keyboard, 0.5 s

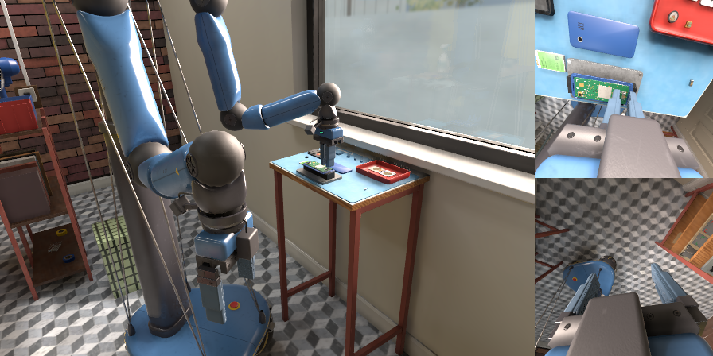R -78 384 452, 0 100 0, -38 0 -93, 94. L 177 435 1128, 0 100 0, 52 0 -85, 16. Base. Camera 495, -2 39 92, 100 6 0

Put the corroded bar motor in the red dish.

L> f10 s1 x4
